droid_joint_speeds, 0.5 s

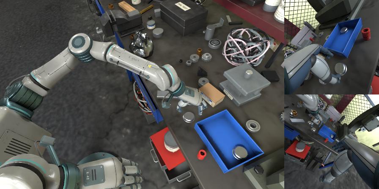R joints 144 34 64 111 87 67 -149, 489 0 242, 0 0 -100, 91 41 0, 93, tips 15 -10 122, 21 103 119, 4 105 123, -13 105 119, -28 101 98. L joints 111 49 58 76 -76 -52 43, 694 304 66, 0 -1 -100, -100 0 0, 66, tips 14 -7 122, 24 -88 123, 6 -88 123, -9 -32 79, -18 -32 70. Torso joints 737. Camera 628 -43 683, -21 55 -81, 98 16 -14

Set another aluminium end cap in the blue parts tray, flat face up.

[0.00, 0.00, 0.00, 0.00, 0.00, 0.00, 0.00, 0.00, 0.000, 0.000, 0.000, 0.000, 0.000, 0.000, 0.000, 0.000, 0.000, 0.000, 0.000, 0.000, 0.000, 0.000, 0.000, -0.08, -0.02, -0.05, -0.03, -0.06, 0.14, -0.01, 0.29, 0.000, 0.000, 0.000, 0.000, 0.000, 0.000, 0.000, 0.000, 0.000, 0.000, 0.000, 0.000, 0.000, 0.000, 0.000, 0.000]
